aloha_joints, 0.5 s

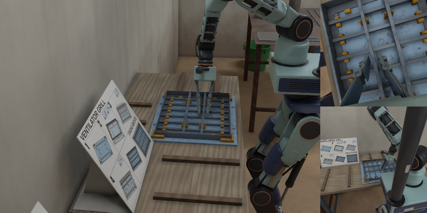R joints -33 55 -45 130 -92 -56 8, 374 55 35, 0 36 -93, 100 0 0, 21. Torso joints 405. Base. Camera 334 1696 860, 12 -89 -45, -99 -13 -2
[-0.582, 0.959, -0.782, 2.272, -1.599, -0.983, 0.143, 0.15, 0.405, 0.000, 0.000, 0.000]

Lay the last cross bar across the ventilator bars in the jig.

[-0.599, 0.910, -0.812, 2.291, -1.643, -0.982, 0.169, 0.25, 0.405, 0.000, 0.000, 0.000]
